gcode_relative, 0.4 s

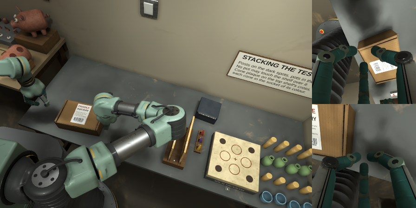R 413 -191 143, 22 13 -97, -37 -90 -21, 14, tips 0 -15 146, 13 7 146, -13 8 146. L 424 133 190, 0 0 -100, 99 11 0, 31, tips 0 24 147, 20 -12 146, -20 -12 146. Base. Camera -21 -453 1034, 54 5 -84, 18 -98 6

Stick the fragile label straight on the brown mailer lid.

T1 G91 G1 X-8.3 Y-29.0 Z43.1 A0.0 B0.0 C0.0 S59.7
T1 M100 (thumb) 0.0 -18.9 0.1
T1 M100 (index) 16.2 9.8 -0.1
T1 M100 (middle) -16.2 9.7 -0.1
T2 G91 G1 X-7.9 Y6.6 Z20.4 A0.0 B0.0 C0.0 S59.7
T2 M100 (thumb) 0.0 10.6 0.0
T2 M100 (index) 9.4 -5.2 0.0
T2 M100 (middle) -9.5 -5.3 0.0
